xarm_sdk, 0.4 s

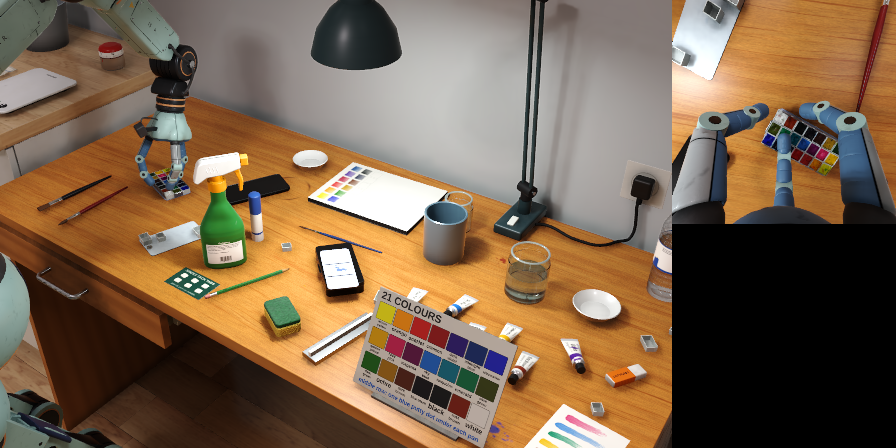R 469 18 791, -35 -7 -93, 36 91 -20, 41, tips 0 -28 146, 25 14 146, -24 14 147. Base. Camera -486 -1078 1615, 68 47 -56, 56 -83 -1
arm.set_servo_cartesian([469.1, 17.9, 791.2, -167.8, -17.0, 154.5])
arm.set_gripper_position(244)
arm.move_thumb(0.0, -28.2, 146.3)
arm.move_index(24.7, 14.4, 146.4)
arm.move_middle(-24.4, 14.5, 146.6)
base.move(0.0, 0.0, 0.0)

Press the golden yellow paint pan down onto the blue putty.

arm.set_servo_cartesian([471.2, 21.9, 780.9, -167.8, -17.1, 154.5])
arm.move_thumb(0.0, -27.8, 146.4)
arm.move_index(24.7, 14.8, 146.7)
arm.move_middle(-24.5, 14.3, 146.4)
base.move(-0.1, -0.1, 0.0)
